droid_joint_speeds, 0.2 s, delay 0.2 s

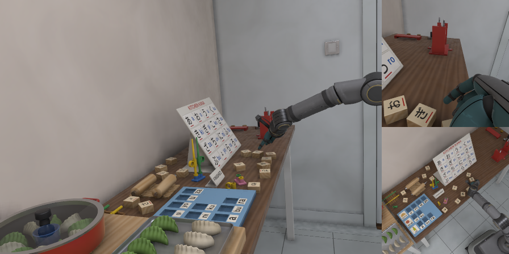R joints -27 33 -28 84 -44 48 144, 630 -68 64, 64 -9 -76, -14 -99 0, 39, tips 12 4 105, 13 74 106, 5 37 63. Torso joints 350. Base. Camera 219 1181 404, 52 -84 -18, -86 -50 -10

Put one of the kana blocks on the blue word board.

[0.00, 0.00, 0.00, 0.00, 0.00, 0.00, 0.00, 0.52, 0.000, 0.000, 0.000, 0.000, 0.000, 0.000, 0.000, 0.000, 0.000, 0.000, 0.000, 0.000, 0.00]
